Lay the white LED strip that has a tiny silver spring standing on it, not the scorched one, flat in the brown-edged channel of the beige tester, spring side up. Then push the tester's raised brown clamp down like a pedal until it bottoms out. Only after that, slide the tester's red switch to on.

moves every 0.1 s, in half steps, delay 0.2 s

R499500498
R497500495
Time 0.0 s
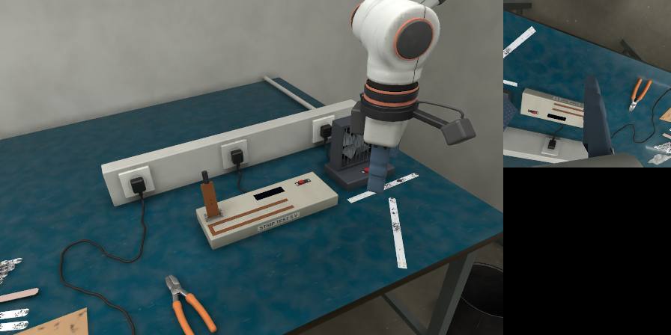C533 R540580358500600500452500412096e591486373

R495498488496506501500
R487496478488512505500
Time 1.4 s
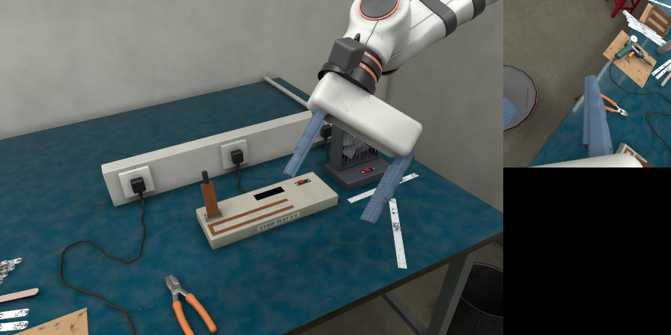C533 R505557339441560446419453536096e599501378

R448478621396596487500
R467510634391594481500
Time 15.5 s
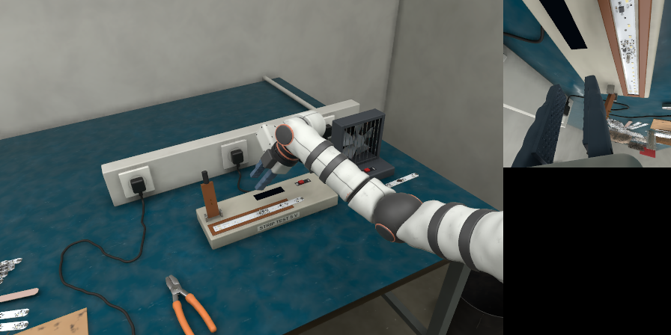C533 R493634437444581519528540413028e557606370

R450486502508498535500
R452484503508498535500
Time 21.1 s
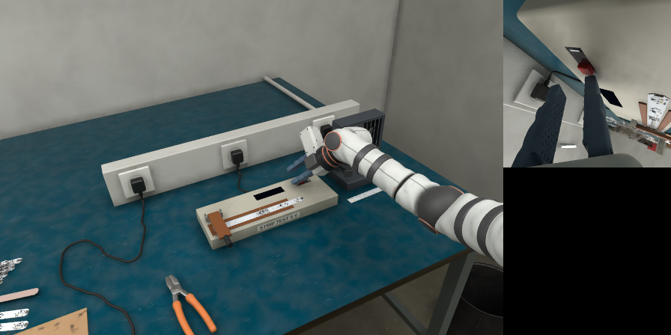C533 R519645457437571531520554418028e578608375

R514498503
R514498503
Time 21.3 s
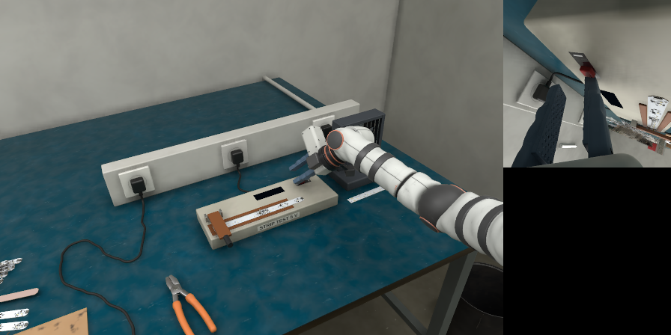C533 R521645457436571531520554418028e579607375

R508498500
hold
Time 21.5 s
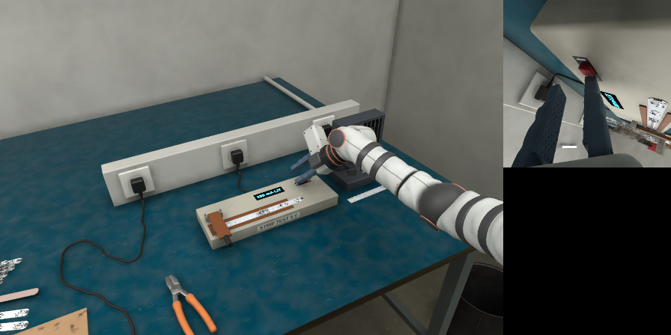C533 R522645458437571531520554418028e579607376

hold
R499486496500500500540
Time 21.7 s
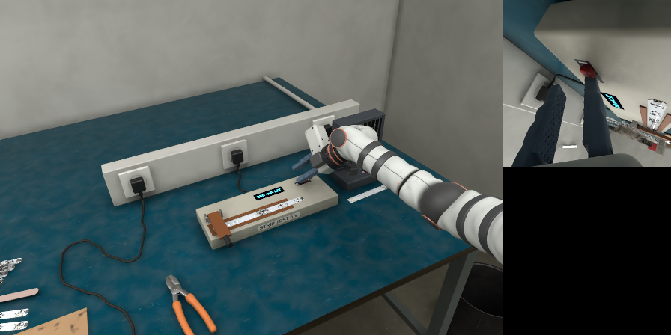C533 R522645458436571531520554418028e580606376

R498472491500500500540
R500450482500500500540
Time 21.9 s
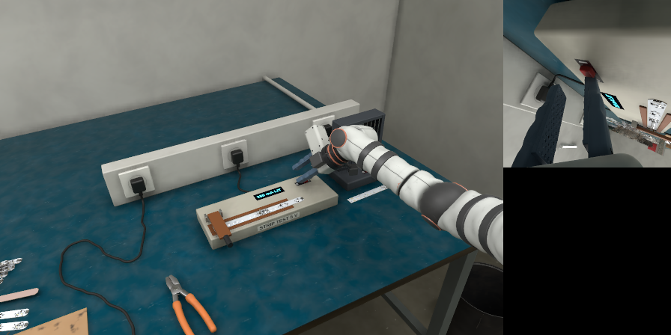C533 R523645458437571531520554418028e580606376

R506434468500500500540
R512426462502500500526
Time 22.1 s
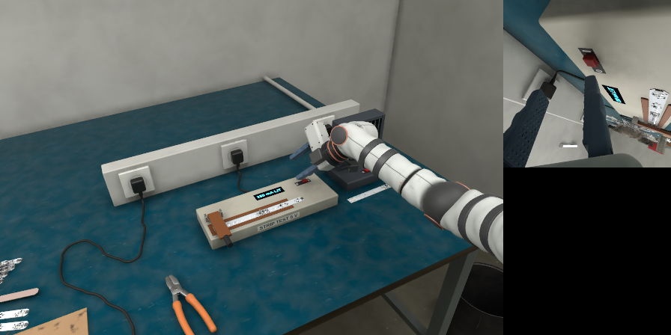C533 R522641458437571531520554418064e581606376

R514430458
R510448467
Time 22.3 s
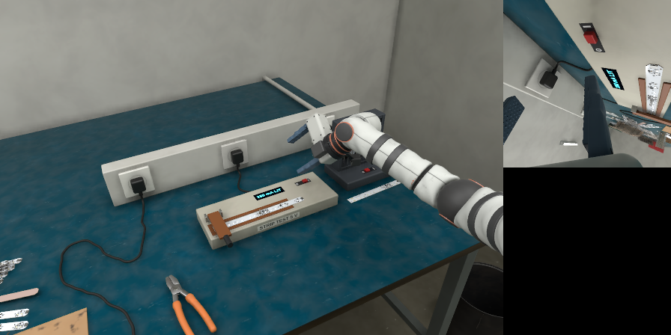C533 R523634454437571532520554418095e587606376

R505470479498498501500
R501486488
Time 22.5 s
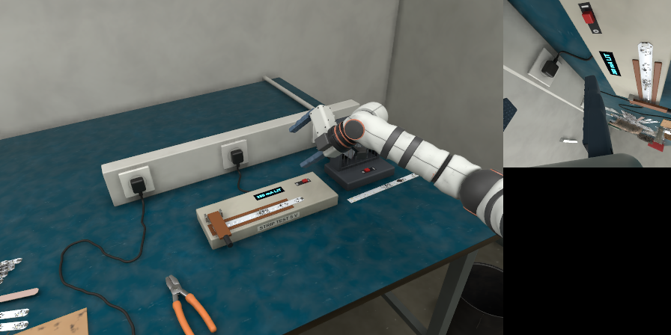C533 R525627450437570533520555419096e597601377

hold
hold
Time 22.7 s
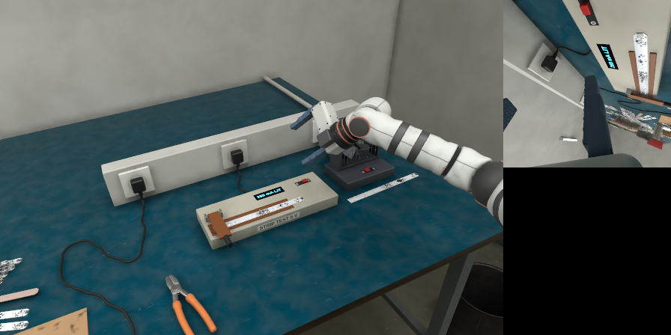C533 R525624449436570532520554419096e601597377

hold
hold
hold
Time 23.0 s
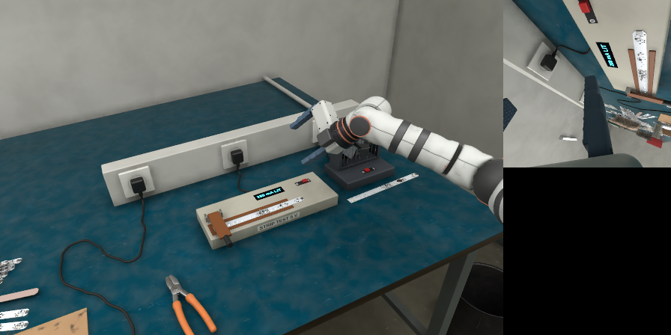C533 R525624448436570531520554418096e601596377

hold
R502500499
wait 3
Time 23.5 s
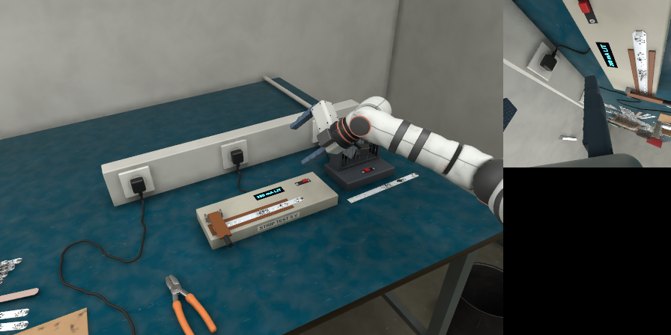C533 R525624448436570531520554418096e601596377

hold
hold
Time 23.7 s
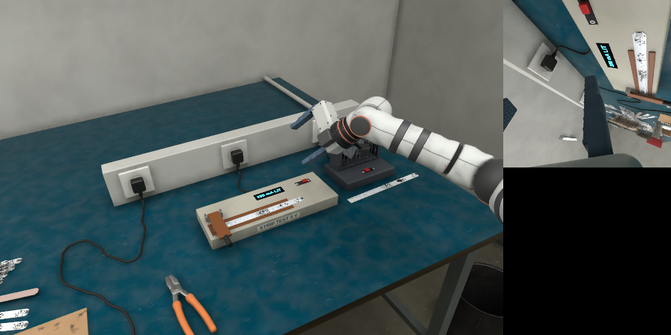C533 R525624449436570531520554418096e602596377

hold
hold
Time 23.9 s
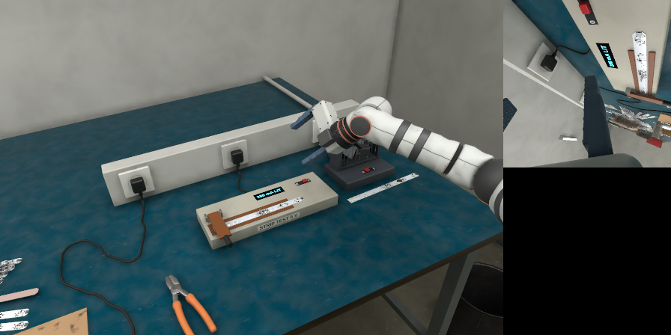C533 R525624449436570531520554418096e602596377

hold
hold
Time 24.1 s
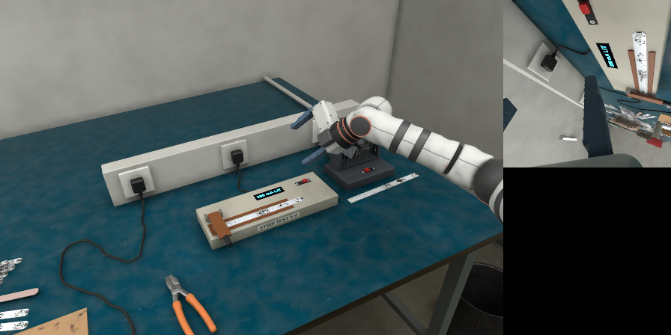C533 R525624449436570531520554418096e602596377

hold
hold
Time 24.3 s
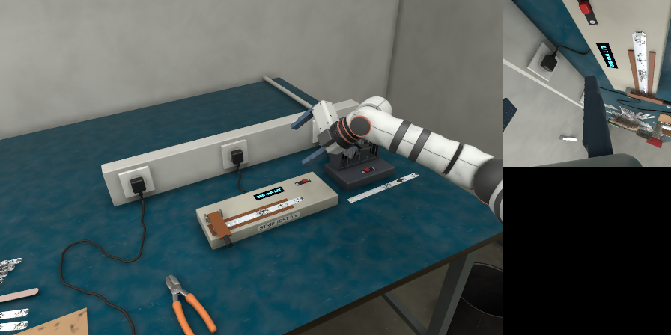C533 R525624449436570531520554418096e602596377

done
